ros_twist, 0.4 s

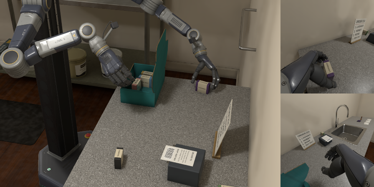R 541 -199 216, 45 45 -77, 71 -71 0, 30, tips 15 24 124, 21 70 125, 4 69 125, -13 70 121, -28 72 109. L 700 161 43, 5 -63 -78, -100 -7 0, 82, tips 15 2 125, 21 -96 125, 4 -96 125, -12 -97 122, -27 -94 107. Base. Camera 1289 -1260 1031, -45 69 -57, 84 55 0

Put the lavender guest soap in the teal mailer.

right_twist: {linear: {x: 0.000, y: 0.000, z: 0.000}, angular: {x: 0.00, y: 0.00, z: 0.00}}
right_gripper: {position: 0.030}
right_thumb: {thumb_x: 0.000, thumb_y: 0.000, thumb_z: 0.000}
right_index: {index_x: 0.000, index_y: 0.000, index_z: 0.000}
right_middle: {middle_x: 0.000, middle_y: 0.000, middle_z: 0.000}
right_ring: {ring_x: 0.000, ring_y: 0.000, ring_z: 0.000}
right_little: {little_x: 0.000, little_y: 0.000, little_z: 0.000}
left_twist: {linear: {x: 0.000, y: 0.000, z: -0.004}, angular: {x: 0.00, y: 0.00, z: 0.00}}
left_gripper: {position: 0.081}
left_thumb: {thumb_x: 0.000, thumb_y: -0.003, thumb_z: 0.000}
left_index: {index_x: 0.000, index_y: 0.004, index_z: -0.001}
left_middle: {middle_x: 0.000, middle_y: 0.005, middle_z: 0.000}
left_ring: {ring_x: 0.000, ring_y: 0.005, ring_z: 0.000}
left_little: {little_x: 0.001, little_y: 0.010, little_z: 0.005}
cmd_vel: {linear: {x: 0.000, y: 0.000}, angular: {z: 0.000}}
